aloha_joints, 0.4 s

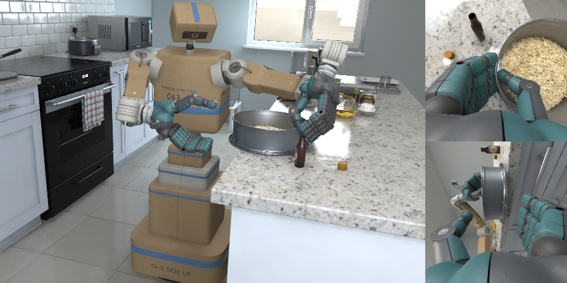R joints 73 -5 47 87 -75 111, 643 272 958, -14 99 -9, 1 -9 -100, 111, tips 0 -70 181, 43 67 184, 14 67 184, -14 67 184, -43 67 184. L joints 50 78 69 -97 93 -114, 640 586 983, 53 -19 -82, -35 -94 -1, 0, tips 0 15 180, 43 -7 184, 14 -7 184, -14 -7 184, -43 -7 184. Torso joints 301. Camera 1873 639 1324, -92 -26 -31, -28 96 4
[0.869, 1.358, 1.197, -1.696, 1.623, -1.996, 0.00, 0.000, 0.015, 0.180, 0.043, -0.007, 0.184, 0.014, -0.007, 0.184, -0.014, -0.007, 0.184, -0.043, -0.007, 0.184, 1.280, -0.095, 0.824, 1.512, -1.314, 1.932, 0.71, 0.000, -0.070, 0.181, 0.043, 0.067, 0.184, 0.014, 0.067, 0.184, -0.014, 0.067, 0.184, -0.043, 0.067, 0.184, 0.301]

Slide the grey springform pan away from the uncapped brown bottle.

[0.724, 1.505, 1.151, -1.525, 1.549, -2.068, 0.00, 0.000, -0.002, 0.172, 0.043, 0.001, 0.180, 0.014, 0.001, 0.180, -0.014, 0.001, 0.180, -0.043, 0.001, 0.180, 1.228, -0.018, 0.902, 1.557, -1.383, 1.958, 0.71, 0.000, -0.070, 0.180, 0.043, 0.067, 0.184, 0.014, 0.067, 0.184, -0.014, 0.067, 0.184, -0.043, 0.067, 0.184, 0.301]
